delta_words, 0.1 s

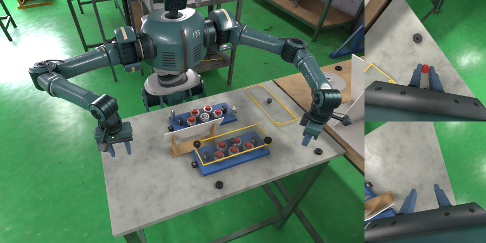R -237 664 501, 1 100 -1, -99 1 -17, 45. L 448 720 578, 1 100 0, -54 1 -84, 19. Base. Camera 1656, -2 72 69, 100 3 0

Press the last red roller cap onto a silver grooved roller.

R right 0 L left 44 up 15 away 21 tipaway 1 cw 5 close 8
